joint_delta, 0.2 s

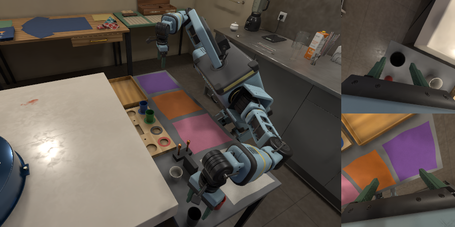R joints 16 134 42 115 133 -85 46, 419 -271 1007, 0 0 -100, 0 -100 0, 110. L joints 144 78 -91 73 84 -96 18, 506 650 915, 18 10 -98, 41 -91 -2, 64. Torso joints 263. Base. Camera 726 918 1604, -25 -72 -65, -96 27 7

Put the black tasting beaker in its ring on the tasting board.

L489505498505500513502500 B500500500
